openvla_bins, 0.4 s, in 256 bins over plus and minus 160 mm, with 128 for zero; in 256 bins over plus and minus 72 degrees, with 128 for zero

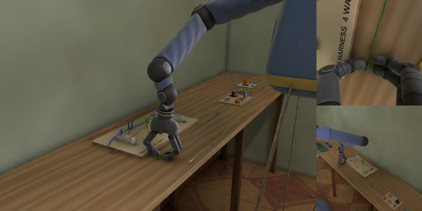R 13 206 1323, -8 93 36, 93 20 -31, 16, tips 0 -20 159, 15 19 159, -15 19 159. Base. Camera 604, 0 -95 -31

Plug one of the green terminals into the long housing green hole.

128 128 128 128 128 128 6 128 130 128 128 125 127 128 124 127 128 128 128
